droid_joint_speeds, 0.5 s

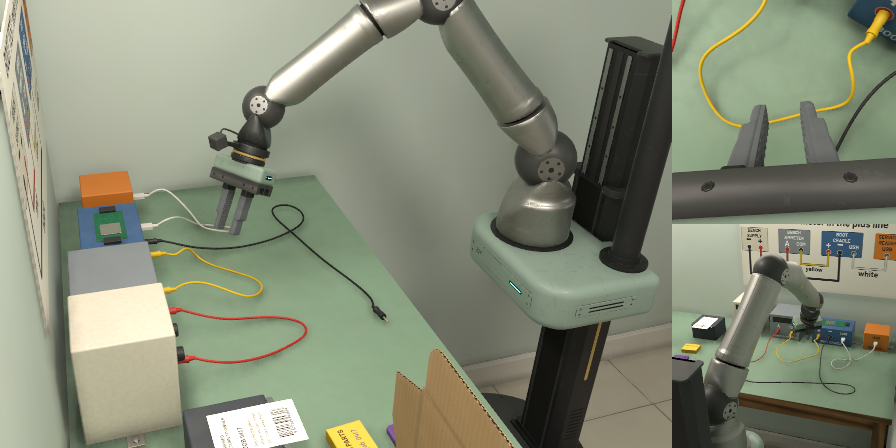R joints 22 34 11 96 25 35 -68, 647 -78 102, 37 26 -89, 58 -81 1, 26. Torso joints 472. Base. Camera 874 1077 743, -31 -82 -48, -94 33 4

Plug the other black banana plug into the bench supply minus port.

[0.22, -0.23, 0.42, 0.47, 0.00, 0.14, -0.80, 0.76, 0.000, 0.000, 0.000, 0.000]
